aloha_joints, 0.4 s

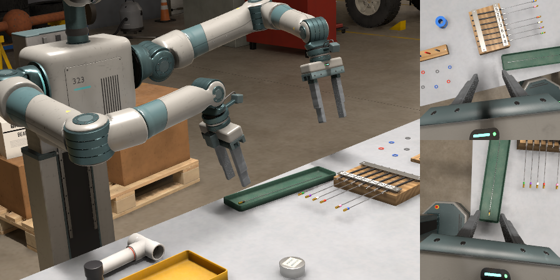R joints 85 6 -83 100 -97 80 10, 524 164 82, 3 30 -95, 99 -11 0, 58. L joints -10 103 11 110 -82 70 16, 523 553 159, 29 -4 -95, -11 -99 1, 70. Torso joints 664. Camera 1778 -960 747, -73 61 -31, 65 76 -6
[-0.168, 1.790, 0.189, 1.916, -1.436, 1.218, 0.280, 0.55, 1.480, 0.103, -1.457, 1.740, -1.698, 1.388, 0.167, 0.45, 0.664]

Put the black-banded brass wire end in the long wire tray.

[-0.169, 1.791, 0.189, 1.915, -1.436, 1.217, 0.280, 0.55, 1.548, 0.114, -1.401, 1.749, -1.619, 1.440, 0.173, 0.55, 0.664]
